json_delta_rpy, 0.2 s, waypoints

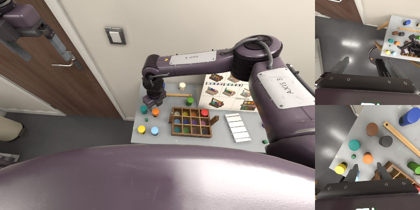R 434 16 118, -1 -1 -100, 61 -79 0, 56. L 421 336 472, 0 0 -100, 0 -100 0, 110. Base. Head 0 62. Camera 120 4 730, 47 0 -88, 0 -100 0

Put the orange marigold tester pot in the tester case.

{"right": {"position": {"x": 0.8, "y": -0.5, "z": -16.7}, "rotation": {"roll": 0.3, "pitch": -0.3, "yaw": 0.0}}, "left": {"position": {"x": 0.1, "y": -1.8, "z": 0.4}, "rotation": {"roll": 0.1, "pitch": 0.0, "yaw": 0.0}}, "base": {"forward": 0.0, "left": -0.1, "turn_left": 0.0}, "head": {"pan": 0.1, "tilt": -0.1}}
